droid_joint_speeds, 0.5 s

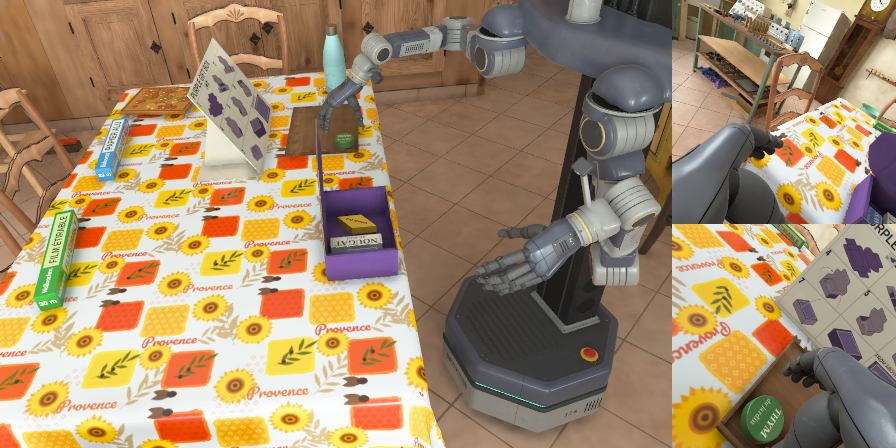R joints 93 82 -86 106 71 -61 20, 446 -418 834, 0 0 -100, 100 -9 0, 90, tips 15 -6 124, 21 99 126, 4 99 126, -13 100 121, -28 100 105. L joints 90 19 -34 132 63 -90 46, 394 321 930, 57 -65 -50, -75 -66 0, 96, tips 15 12 123, 21 -106 124, 4 -106 125, -12 -107 122, -28 -105 102. Torso joints 429. Base. Camera 826 941 1593, -18 -76 -62, -95 30 -8

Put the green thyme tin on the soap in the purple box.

[0.02, -0.14, -0.14, 0.00, -0.17, 0.10, 0.00, 0.16, 0.000, 0.009, 0.000, 0.000, -0.009, 0.000, 0.000, -0.007, 0.000, 0.000, -0.014, 0.000, 0.002, -0.006, 0.003, 0.00, 0.00, 0.00, 0.00, 0.00, 0.00, 0.00, 0.00, 0.000, 0.000, 0.000, 0.000, 0.000, 0.000, 0.000, 0.000, 0.000, 0.000, 0.000, 0.000, 0.000, 0.000, 0.000, 0.000, 0.000, 0.000, 0.000]
